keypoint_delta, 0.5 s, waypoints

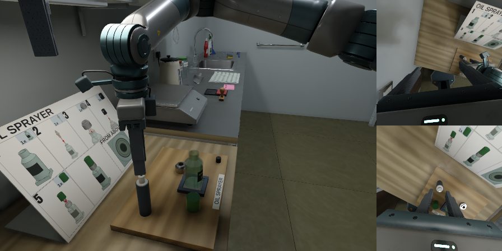R -112 303 419, 0 100 0, -16 0 99, 40. L -159 29 206, 0 100 0, -16 0 99, 128. Camera 481, 0 44 90, 100 0 0

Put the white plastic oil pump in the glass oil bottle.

R498543501501500500501500500 L500500499501499501500500501
